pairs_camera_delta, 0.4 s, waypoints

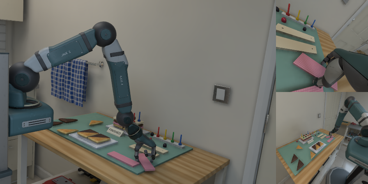R 32 309 1305, -11 96 27, 98 5 20, 33, tips 15 13 124, 15 79 125, 6 44 72. Base. Camera 572, 10 -98 -19

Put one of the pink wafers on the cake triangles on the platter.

position x=+2 y=-18 z=-4 grip=+1 thumb thumb_x=+0 thumb_y=-1 thumb_z=+0 index index_x=+0 index_y=+0 index_z=+0 middle middle_x=+0 middle_y=+0 middle_z=+2 | base forward=+0 left=+0 turn_left=+0.0
